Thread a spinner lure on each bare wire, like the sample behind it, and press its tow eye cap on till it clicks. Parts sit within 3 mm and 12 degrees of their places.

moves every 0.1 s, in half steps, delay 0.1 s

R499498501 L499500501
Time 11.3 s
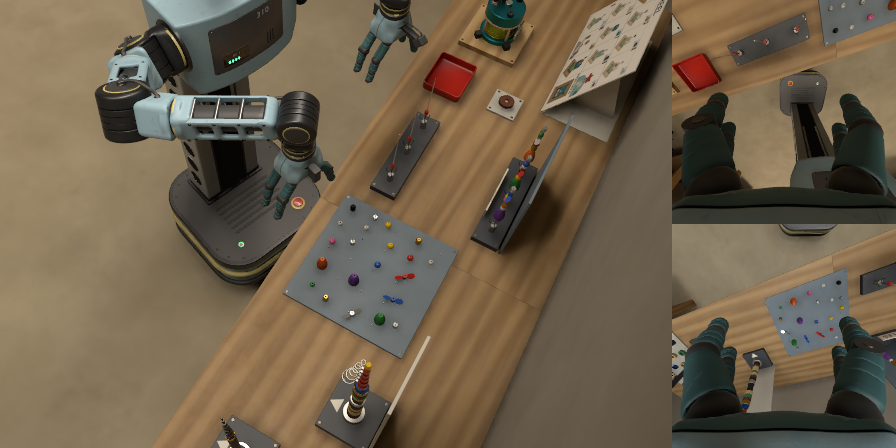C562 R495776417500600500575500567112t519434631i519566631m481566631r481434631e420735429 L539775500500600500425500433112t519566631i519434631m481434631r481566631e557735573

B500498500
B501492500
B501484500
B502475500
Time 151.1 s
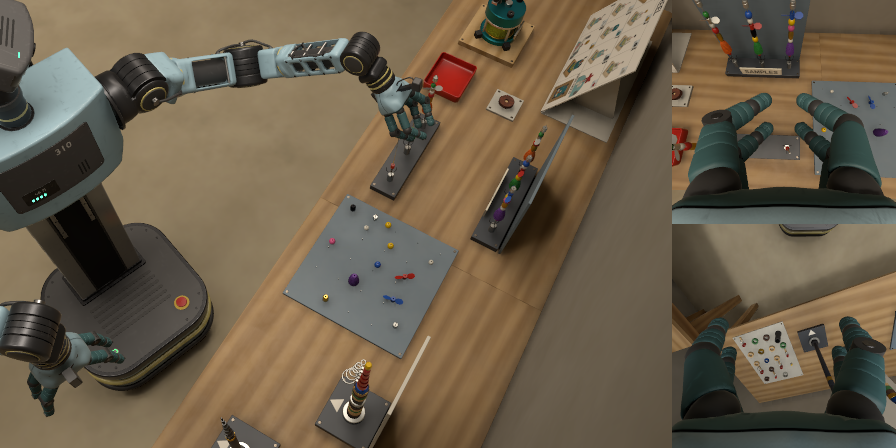C562 R407776325500600500574500567112t519434631i519566631m481566631r481434631e333735337 L559802470566569469457501410025t519520631i519480631m481480631r481521631e460801512

L470560373496456491500
L473574381496456491500
L475586392496458491500
L477600404498458491500
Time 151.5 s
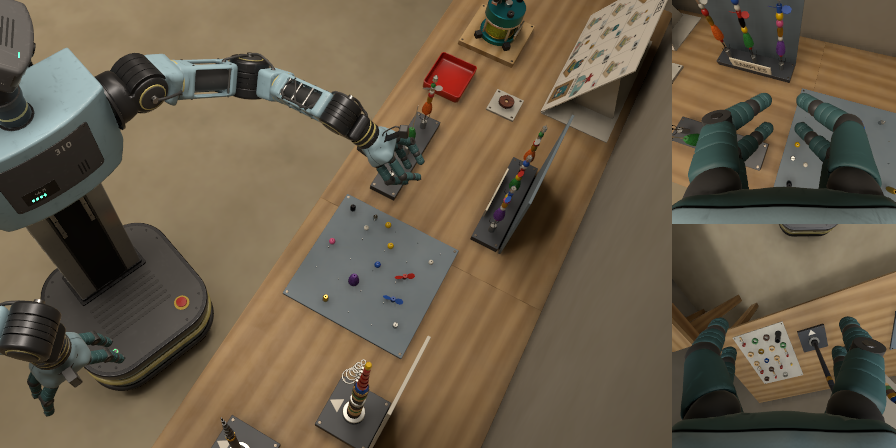C562 R407776325500600500574500567112t519434631i519566631m481566631r481434631e333735337 L554811448575565487482501402025t519520631i519480631m481480631r481521631e462804506

L479610415498458491500
L482620432499456492500e492556401
L485626446499458492500e481556401
L488616465501468494500e469556413
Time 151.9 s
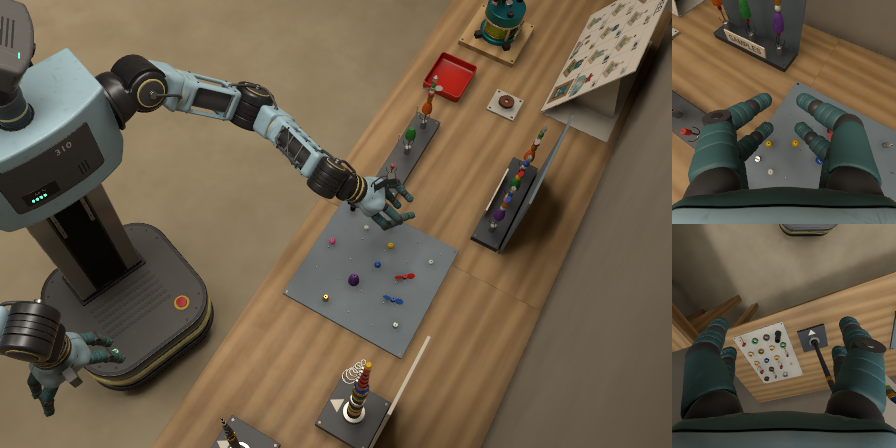C562 R407776325500600500574500567112t519434631i519566631m481566631r481434631e333735337 L552830434579561506507500400025t519520631i519480631m481480631r481521631e463813490

L491602480501480496500e460556428
L494574491e466540453
L494552499
L495528503
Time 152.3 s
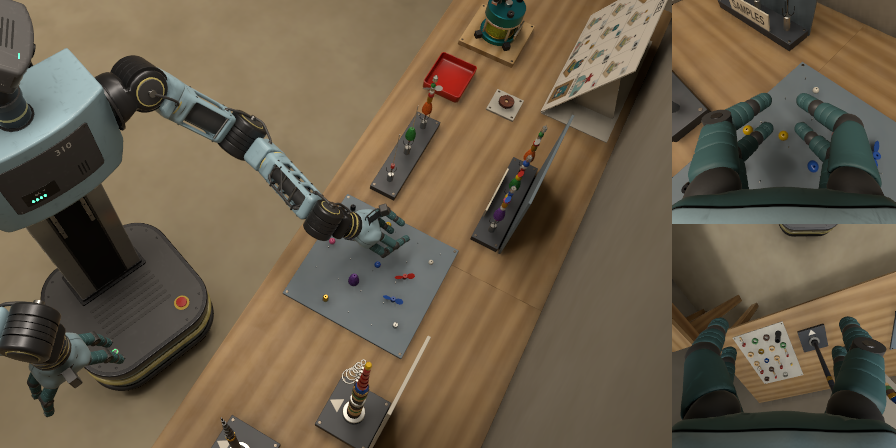C562 R407776325500600500574500567112t519434631i519566631m481566631r481434631e332735337 L551848429579559518522500402025t519520631i519480631m481480631r481521631e457823477

hold
hold
hold
hold
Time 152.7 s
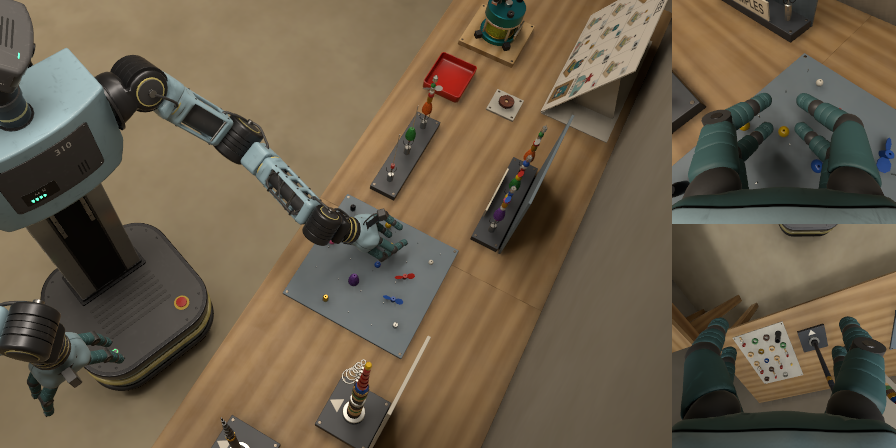C562 R407776325500600500574500567112t519434631i519566631m481566631r481434631e333735337 L550851429579559518522500402025t519520631i519480631m481480631r481521631e456823477

hold
hold
L500498502
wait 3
L500502502
L500508500
L500516500
